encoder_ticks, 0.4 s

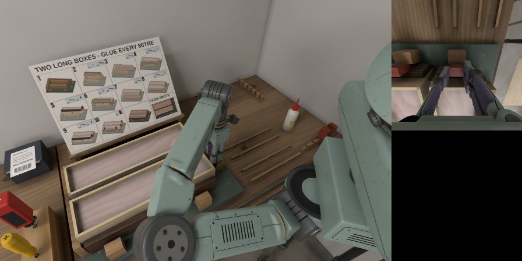R joints -39 107 62 131 59 99 37, 488 -162 103, 0 0 -100, -71 71 0, 29. Torso joints 598. Base. Camera 414 300 693, 19 -67 -71, -96 -27 -1
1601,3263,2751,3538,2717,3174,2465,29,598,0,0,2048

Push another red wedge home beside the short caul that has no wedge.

1599,3258,2751,3536,2715,3173,2469,44,598,0,0,2048
